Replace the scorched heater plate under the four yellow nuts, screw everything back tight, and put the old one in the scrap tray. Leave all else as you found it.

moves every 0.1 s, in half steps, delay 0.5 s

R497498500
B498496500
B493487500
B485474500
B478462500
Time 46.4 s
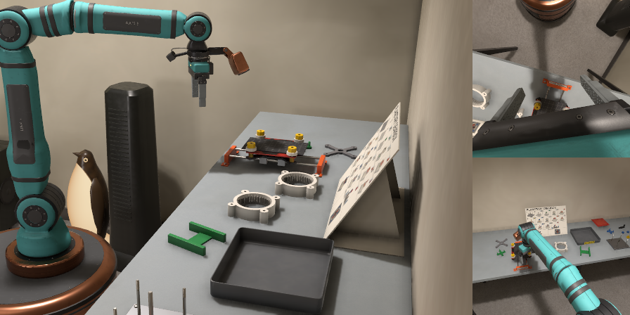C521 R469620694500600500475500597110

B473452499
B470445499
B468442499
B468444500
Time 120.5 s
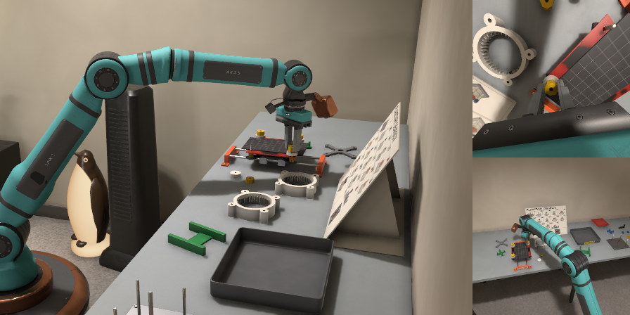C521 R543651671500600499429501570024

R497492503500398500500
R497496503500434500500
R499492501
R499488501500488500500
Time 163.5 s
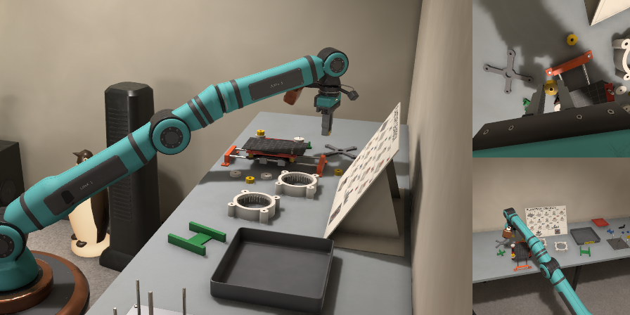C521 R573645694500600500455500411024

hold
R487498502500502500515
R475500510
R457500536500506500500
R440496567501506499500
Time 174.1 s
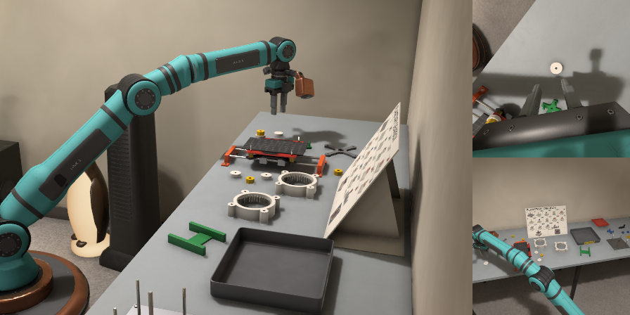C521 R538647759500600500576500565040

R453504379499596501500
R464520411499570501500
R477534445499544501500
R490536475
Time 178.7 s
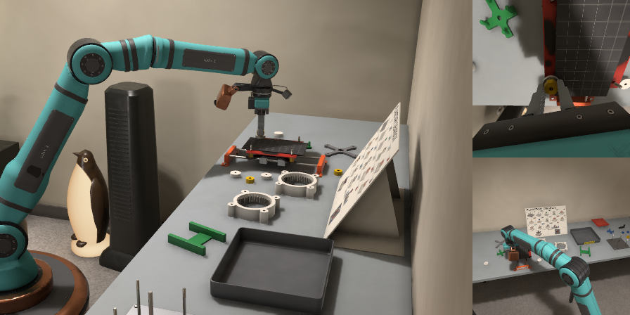C521 R520652712500600501501501400024

R499498499500528500500
R499498499500572500500
R499498499500612500500
R499496499500632500500
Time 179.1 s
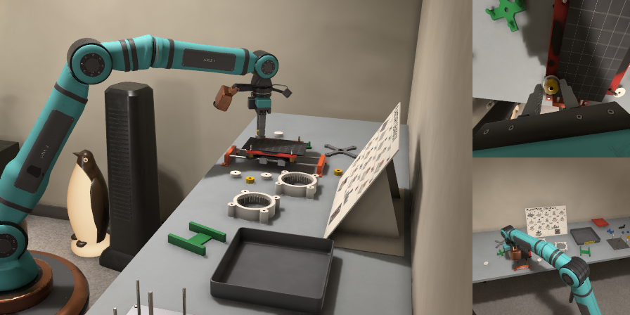C521 R520652712500600500510500401034

R499496499500636500500
R499496499501636499500
R499498499501636499500
R499498499501636499500
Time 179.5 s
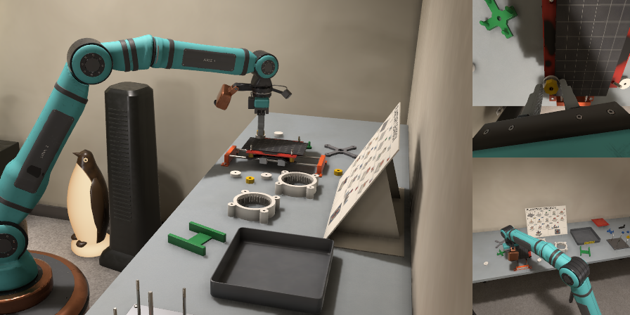C521 R520652712500600500487500401034

R499498499501636499500
R499498499501636499500
R499496499501636499500
R497496497500636500500
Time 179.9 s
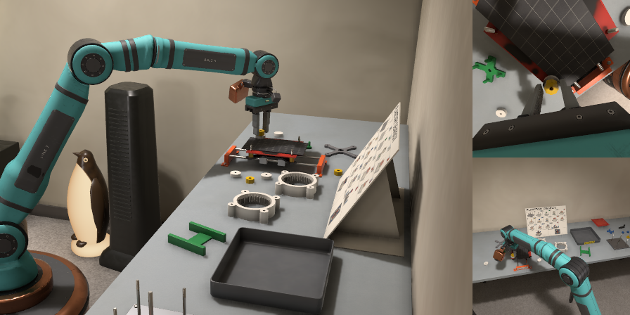C521 R520652712500600499420500440034

R499496499500636500500
R499498499500636500500
R497498500501636499500
R497496500501636499500
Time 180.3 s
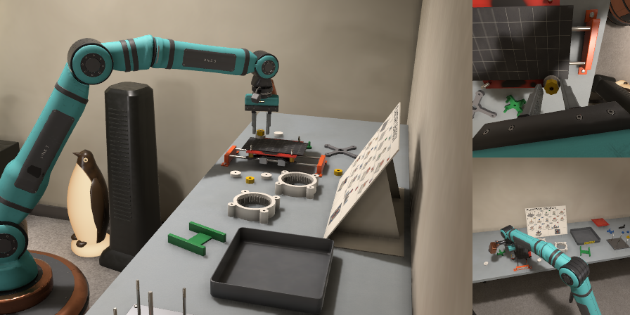C521 R520652712500600500401500516034

R499496499499636499500
R499496499499636499500
R499498499499636501500
R497498500500636500500
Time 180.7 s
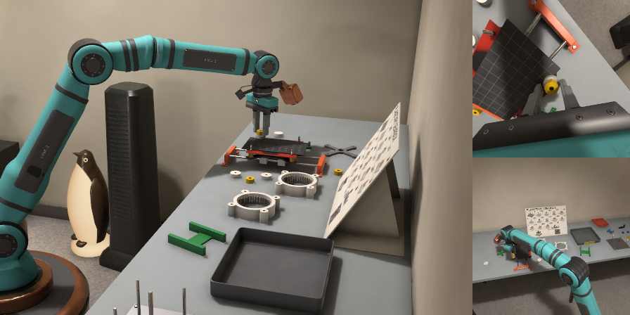C521 R520652712499600500443500582034

R499498499500636500500
R499498499500636500500
R499496499500636500500
R499496499500636500500
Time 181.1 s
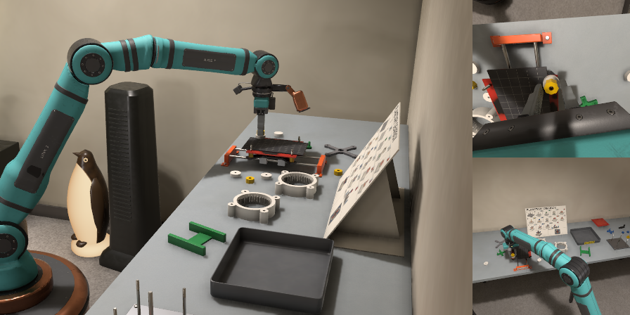C521 R520652712500600500520500598034

R499498499499636501500
R499498499499636501500
R499498499500636500500
R499496499500620500500
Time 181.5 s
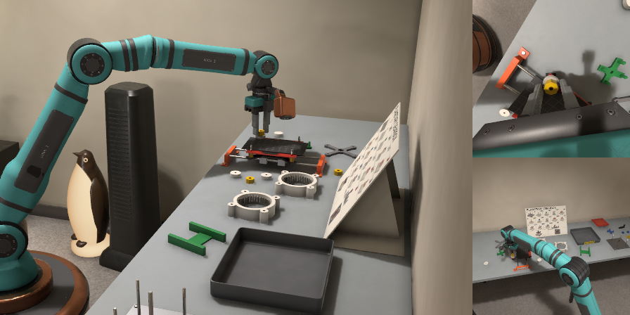C521 R520652712500600500585500553034

R499496499500578500500
R499496499501536501486
R499498499
hold
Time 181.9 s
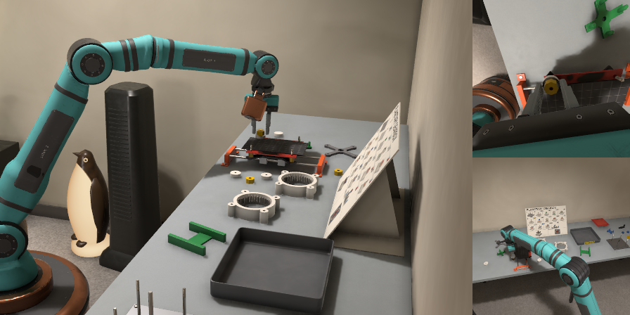C521 R520652712500600500597500476034

hold
R499498499500500500494
hold
hold
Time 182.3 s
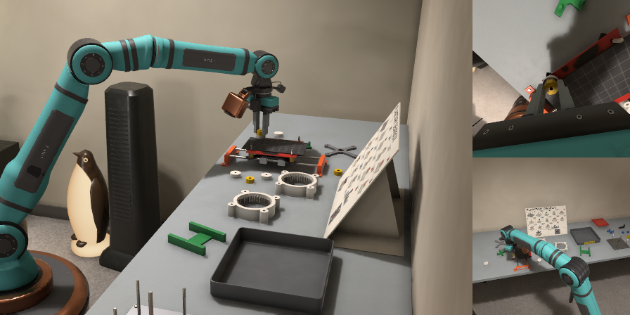C521 R520652712500600500577500436025

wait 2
R499498499500454500500
R499498499500406500500
R499498499500368500500
R499496499500360500500
R499496499500360500500
R499496499500360500500
R499496499500360500500
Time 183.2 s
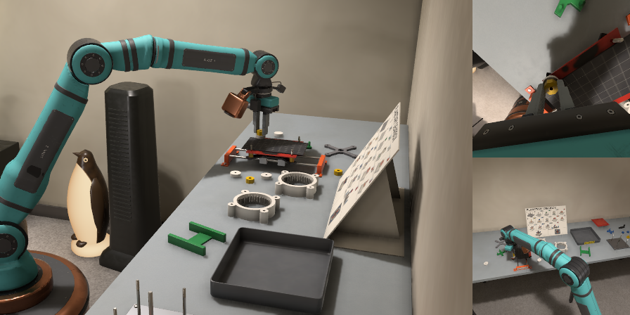C521 R520652712500600500580500439024

R499496499500360500500
R499496499500360500500
R499496499500360500500
R499496499500360500500
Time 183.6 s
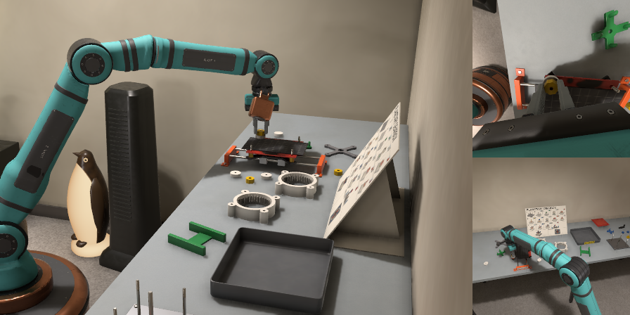C521 R520652712500600500599500514024

R499496499501360499500
R499496499501358499500
R499496499501358499500
R499496499501358499500
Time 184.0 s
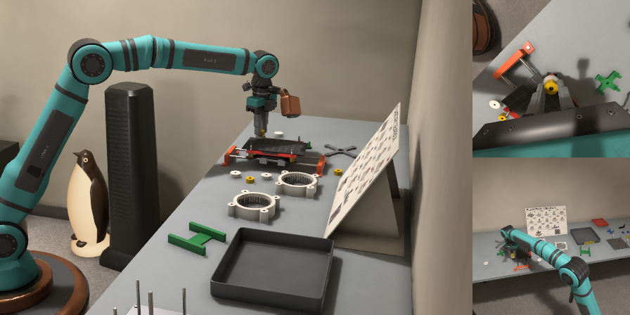C521 R520652712499600500557500582024

R499496499500360500500
R499496499500360500500
R499496499500360500500
R499496499501360501500
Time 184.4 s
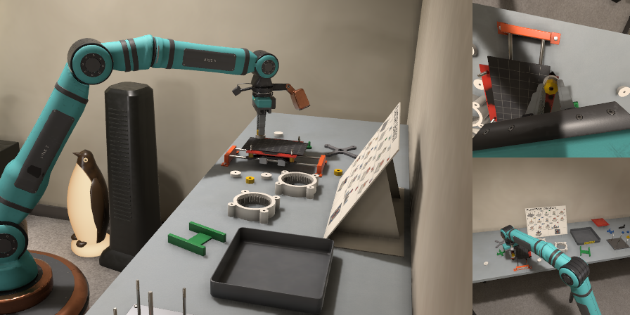C521 R520652712500600500477500597024

R499496499501360501500
R499496499500360500500
R499496499500360500500
R499496499500358500500
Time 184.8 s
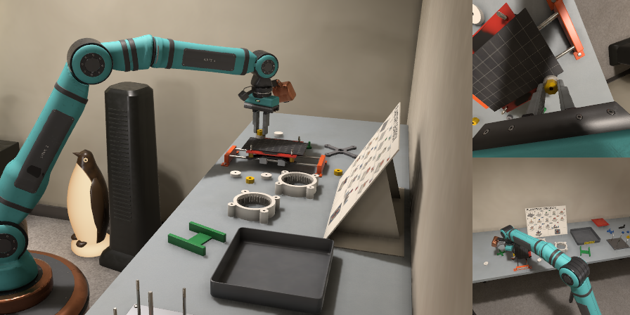C521 R520652712500600500413500549024

R499496499500358500500
R499496499500358500500
R499496499499366501500
R499496499499396501500
